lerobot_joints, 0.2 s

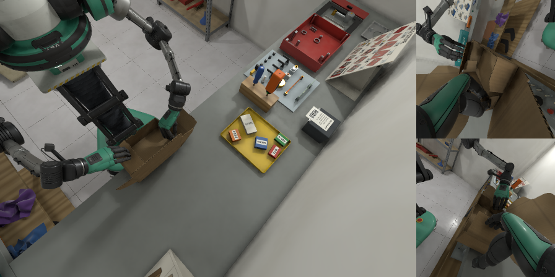R joints 25 24 -18 99 71 -90 -59, 437 -98 922, 0 13 -99, 3 99 13, 87, tips 15 -4 124, 21 98 125, 4 98 125, -13 99 122, -28 99 105. L joints 19 37 -24 100 71 -64 -87, 486 150 869, 47 -7 -88, 13 99 -1, 0, tips 14 -40 124, 16 -52 125, 4 -52 125, -13 -51 122, -27 -49 110. Torso joints 323. Base. Camera 813 1 1673, -24 30 -92, 68 73 6
{"right_j1.pos": 25.0, "right_j2.pos": 23.8, "right_j3.pos": -18.4, "right_j4.pos": 98.9, "right_j5.pos": 70.6, "right_j6.pos": -90.2, "right_j7.pos": -58.6, "right_grip.pos": 90, "right_thumb_x.pos": 14.9, "right_thumb_y.pos": -3.9, "right_thumb_z.pos": 124.2, "right_index_x.pos": 20.7, "right_index_y.pos": 97.9, "right_index_z.pos": 125.3, "right_middle_x.pos": 4.0, "right_middle_y.pos": 97.7, "right_middle_z.pos": 125.1, "right_ring_x.pos": -12.6, "right_ring_y.pos": 99.0, "right_ring_z.pos": 121.6, "right_little_x.pos": -27.6, "right_little_y.pos": 99.1, "right_little_z.pos": 105.1, "left_j1.pos": 18.6, "left_j2.pos": 36.9, "left_j3.pos": -23.6, "left_j4.pos": 99.8, "left_j5.pos": 71.2, "left_j6.pos": -64.0, "left_j7.pos": -87.2, "left_grip.pos": 0, "left_thumb_x.pos": 13.7, "left_thumb_y.pos": -39.7, "left_thumb_z.pos": 123.6, "left_index_x.pos": 16.5, "left_index_y.pos": -52.0, "left_index_z.pos": 125.4, "left_middle_x.pos": 4.2, "left_middle_y.pos": -52.0, "left_middle_z.pos": 124.9, "left_ring_x.pos": -13.0, "left_ring_y.pos": -50.6, "left_ring_z.pos": 122.2, "left_little_x.pos": -27.3, "left_little_y.pos": -49.4, "left_little_z.pos": 109.6, "t1.pos": 323.1, "forward.pos": 0.0, "left.pos": 0.0, "turn_left.pos": 0.0}

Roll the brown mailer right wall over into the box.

{"right_j1.pos": 25.2, "right_j2.pos": 23.7, "right_j3.pos": -18.6, "right_j4.pos": 98.7, "right_j5.pos": 70.4, "right_j6.pos": -90.3, "right_j7.pos": -58.5, "right_grip.pos": 90, "right_thumb_x.pos": 14.9, "right_thumb_y.pos": -4.1, "right_thumb_z.pos": 124.2, "right_index_x.pos": 20.8, "right_index_y.pos": 97.7, "right_index_z.pos": 125.4, "right_middle_x.pos": 3.0, "right_middle_y.pos": 96.8, "right_middle_z.pos": 126.1, "right_ring_x.pos": -12.6, "right_ring_y.pos": 98.8, "right_ring_z.pos": 121.6, "right_little_x.pos": -27.5, "right_little_y.pos": 99.1, "right_little_z.pos": 105.5, "left_j1.pos": 16.3, "left_j2.pos": 36.2, "left_j3.pos": -23.3, "left_j4.pos": 101.5, "left_j5.pos": 66.8, "left_j6.pos": -61.5, "left_j7.pos": -82.0, "left_grip.pos": 0, "left_thumb_x.pos": 18.5, "left_thumb_y.pos": -65.1, "left_thumb_z.pos": 111.8, "left_index_x.pos": 19.9, "left_index_y.pos": -35.4, "left_index_z.pos": 118.4, "left_middle_x.pos": 4.3, "left_middle_y.pos": -45.9, "left_middle_z.pos": 121.8, "left_ring_x.pos": -11.8, "left_ring_y.pos": -44.9, "left_ring_z.pos": 119.8, "left_little_x.pos": -27.2, "left_little_y.pos": -49.3, "left_little_z.pos": 109.6, "t1.pos": 322.9, "forward.pos": 0.0, "left.pos": 0.0, "turn_left.pos": 0.0}
